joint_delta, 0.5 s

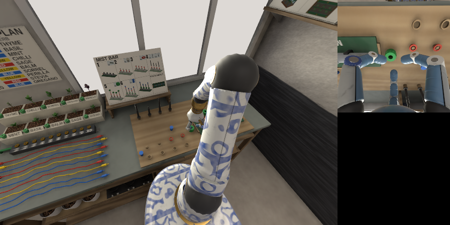R joints 35 24 10 122 -5 33 -81, 412 -172 849, 4 0 -100, 50 86 2, 35, tips 0 -25 132, 22 13 133, -22 13 133. Torso joints 493. Base. Camera 14 125 1515, 62 -22 -75, -34 -94 0

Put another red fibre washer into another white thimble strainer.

R402526488549478446610501t500500500i500500500m500500500 B500500500
